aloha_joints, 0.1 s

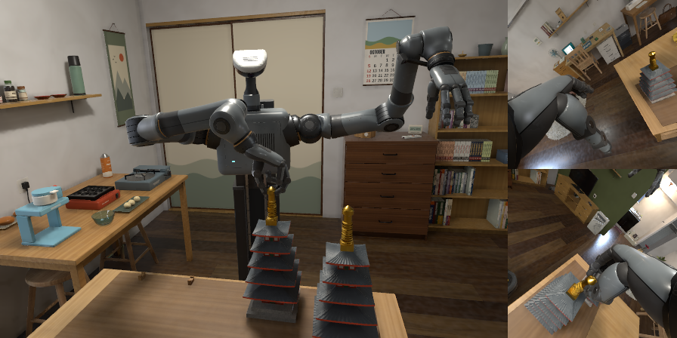R joints 88 48 -63 98 114 -66 -25, 531 57 374, -1 0 -100, -5 100 0, 17, tips 16 30 123, 25 64 125, 6 63 124, -13 40 61. L joints 28 93 16 94 90 -96 12, 497 505 545, 0 -1 -100, -100 0 0, 96, tips 17 13 122, 29 -106 123, 6 -107 125, -18 -107 121. Torso joints 692. Base. Camera 1400 44 681, -96 -3 -28, -2 100 -4
[0.483, 1.618, 0.287, 1.647, 1.574, -1.679, 0.217, 1.00, 0.017, 0.013, 0.122, 0.029, -0.106, 0.123, 0.006, -0.107, 0.125, -0.018, -0.107, 0.121, 1.544, 0.831, -1.096, 1.707, 1.996, -1.156, -0.434, 0.17, 0.016, 0.030, 0.123, 0.025, 0.064, 0.125, 0.006, 0.063, 0.124, -0.013, 0.040, 0.061, 0.692, 0.000, 0.000, 0.000]

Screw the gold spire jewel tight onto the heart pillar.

[0.481, 1.617, 0.289, 1.646, 1.573, -1.678, 0.215, 1.00, 0.017, 0.013, 0.122, 0.029, -0.106, 0.123, 0.006, -0.107, 0.125, -0.018, -0.107, 0.121, 1.637, 0.941, -1.250, 1.901, 1.779, -0.955, 0.086, 0.02, 0.020, 0.057, 0.112, 0.024, 0.049, 0.120, 0.006, 0.052, 0.119, -0.013, 0.040, 0.059, 0.693, 0.000, 0.000, 0.000]
